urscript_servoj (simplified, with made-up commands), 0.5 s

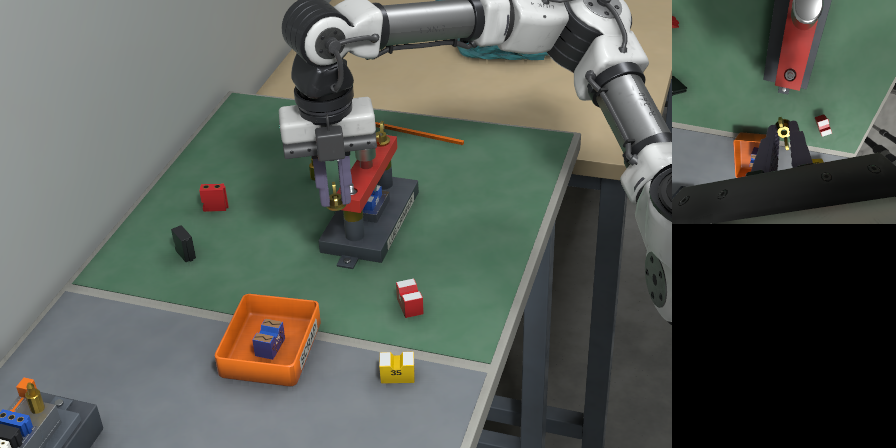R joints 59 110 -72 103 -65 102 -69, 689 -21 138, -1 0 -100, -88 -48 1, 15. Torso joints 544. Base. Camera 167 994 932, 37 -71 -59, -91 -40 -8
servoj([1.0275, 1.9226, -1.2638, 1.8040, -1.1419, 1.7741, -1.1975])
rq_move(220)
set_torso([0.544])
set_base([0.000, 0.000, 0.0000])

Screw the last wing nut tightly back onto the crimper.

servoj([1.1165, 1.8962, -1.2572, 1.7029, -1.1895, 1.8303, -1.3842])
rq_move(255)
set_base([0.000, 0.000, -0.0001])
